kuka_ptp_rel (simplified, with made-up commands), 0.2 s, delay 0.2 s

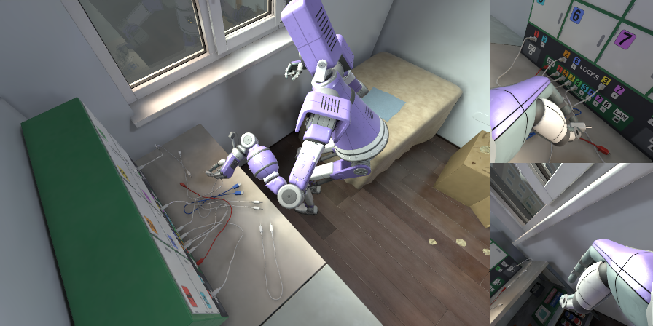R joints -9 16 62 136 111 -74 21, 277 -282 127, 22 91 -36, 97 -24 0, 13, tips 15 27 124, 15 66 125, 6 44 74, -10 41 66. L joints 41 61 -17 131 -5 -105 152, 496 424 120, 84 22 -50, 25 -97 0, 1, tips 16 -34 125, 18 -56 126, 6 -45 63, -10 -43 56. Torso joints 342. Base. Camera 135 865 1006, 22 -50 -84, -95 -29 -7

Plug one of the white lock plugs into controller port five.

R: PTP_REL {A1 0.03, A2 0.07, A3 0.01, A4 -0.02, A5 0.01, A6 0.02, A7 0.07}
R: GRIP(12.1)
L: PTP_REL {A1 2.18, A2 -2.77, A3 4.71, A4 -6.48, A5 1.67, A6 -0.34, A7 -2.37}
L: GRIP(0.0)
L: SET_thumb({thumb_x 0.9, thumb_y 0.6, thumb_z 0.0})
